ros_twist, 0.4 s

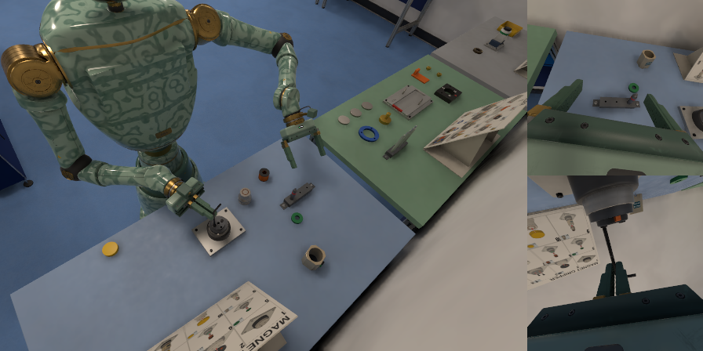R 526 -44 135, 96 29 1, -29 96 -1, 5. L 553 321 160, 82 -12 -57, -15 -99 0, 110. Base. Camera 846 -204 855, -38 42 -82, 63 77 10

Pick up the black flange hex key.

right_twist: {linear: {x: -0.002, y: 0.001, z: 0.001}, angular: {x: 0.00, y: -0.01, z: 0.00}}
right_gripper: {position: 0.034}
left_twist: {linear: {x: 0.000, y: 0.001, z: 0.000}, angular: {x: 0.00, y: 0.00, z: 0.00}}
left_gripper: {position: 0.110}
cmd_vel: {linear: {x: 0.000, y: 0.000}, angular: {z: 0.000}}
